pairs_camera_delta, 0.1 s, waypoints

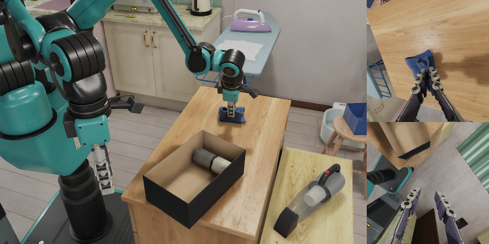R -153 108 656, 4 82 57, 22 55 -80, 39. L 177 -38 1210, 11 55 83, -24 82 -51, 5. Camera 715, -4 -82 -57

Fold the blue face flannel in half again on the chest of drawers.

R: position x=+0 y=+0 z=+0 rotation rx=-0.1 ry=+0.0 rz=-0.1 | L: position x=+0 y=+0 z=+0 rotation rx=-0.4 ry=+0.1 rz=+0.1 grip=-5
